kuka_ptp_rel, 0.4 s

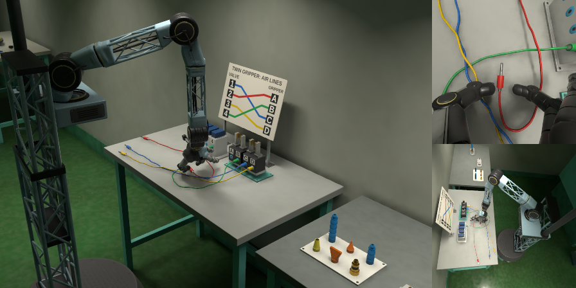R joints 24 67 0 112 -96 -32 71, 591 -73 33, 17 50 -85, 98 -1 19, 32, tips 0 -29 158, 30 125 157, 0 26 160, -30 119 162. Torso joints 750. Base. Camera -448 -1943 1116, 48 77 -41, 85 -53 0

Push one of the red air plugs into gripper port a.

PTP_REL {A1 0.14, A2 0.26, A3 0.01, A4 -0.12, A5 0.29, A6 0.03, A7 -0.21}
GRIP(23.7)
SET_thumb({thumb_x 0.0, thumb_y 4.9, thumb_z -1.1})
SET_index({index_x 0.0, index_y -2.7, index_z 2.2})
SET_middle({middle_x 0.0, middle_y -5.8, middle_z -2.4})
SET_ring({ring_x 0.0, ring_y -1.2, ring_z 1.3})
